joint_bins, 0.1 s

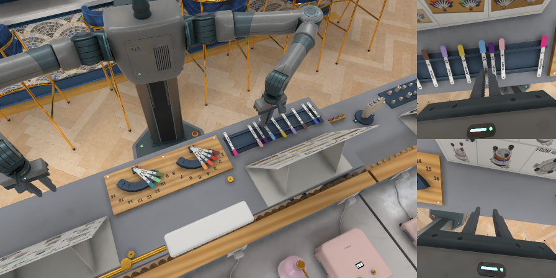R joints 114 71 -113 106 97 -87 25, 532 -480 114, 0 0 -100, 14 -99 0, 38. L joints 114 79 -121 130 89 -82 59, 421 422 50, 0 0 -100, 17 -99 0, 10. Torso joints 764. Base. Camera 1054 -22 1067, -51 15 -85, 27 96 1

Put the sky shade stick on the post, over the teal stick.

128 128 128 128 128 128 128 75 125 117 130 131 129 132 141 0 128 128 128 128
